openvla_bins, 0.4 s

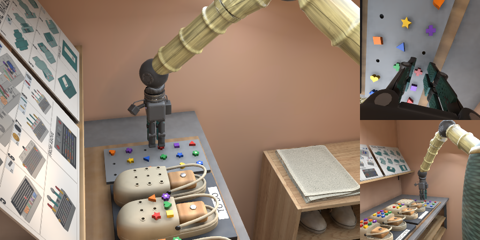R -77 59 1444, 0 85 52, -17 -52 84, 29. Camera 870, 0 -85 -52

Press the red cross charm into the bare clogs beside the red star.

128 139 135 128 130 129 66
